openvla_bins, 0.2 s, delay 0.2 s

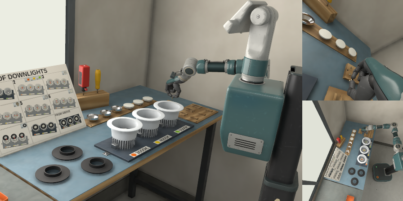R 112 -15 1853, -1 92 40, -65 -31 69, 0, tips 17 35 106, 19 54 108, 7 44 69, -10 41 61, -21 40 56. Base. Camera 664, 9 -94 -33

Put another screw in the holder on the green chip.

122 127 90 125 128 133 0 128 128 128 128 128 128 128 128 128 128 128 128 128 128 128 128 128 128
